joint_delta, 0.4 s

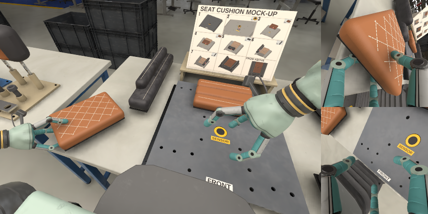R joints 85 44 -62 131 -107 99 -32, 360 -79 195, 0 47 -88, 0 -88 -47, 99, tips 0 -58 146, 50 29 147, -50 28 147. L joints -53 49 55 108 -83 69 -84, 302 501 38, 71 -48 -52, 43 -29 85, 64, tips 0 50 147, 28 -21 146, -28 -20 146. Torso joints 267. Base. Head 17 46. Camera 100 25 524, 66 20 -72, 29 -96 0

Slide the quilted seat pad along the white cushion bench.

R500501500501500500500499t500500500i500500500m500500500 L533611443349566638290485t500490499i499505499m502505499
